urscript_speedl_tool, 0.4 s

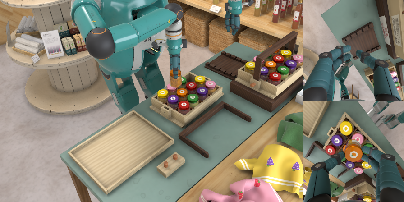R 30 761 1056, 0 100 -9, 2 9 100, 38, tips 0 -28 145, 12 27 147, -12 26 146. L 298 750 1323, -1 100 1, 20 1 -98, 12, tips 0 15 146, 12 -14 147, -12 -14 146. Base. Camera 1711, -5 65 76, 100 8 0

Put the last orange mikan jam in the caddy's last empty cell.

speedl(in_tool([-0.113, 0.184, -0.012, 0.04, -0.02, -0.03]), a=5) # right
rq_move(208) # right
set_thumb([0.000, 0.000, 0.000]) # right
set_index([0.000, 0.000, 0.000]) # right
set_middle([0.000, 0.000, 0.000]) # right
speedl(in_tool([0.000, 0.000, 0.000, 0.00, 0.00, 0.00]), a=5) # left
rq_move(231) # left
set_thumb([0.000, 0.000, 0.000]) # left
set_index([0.000, 0.000, 0.000]) # left
set_middle([0.000, 0.000, 0.000]) # left
set_base([0.000, 0.000, 0.000])
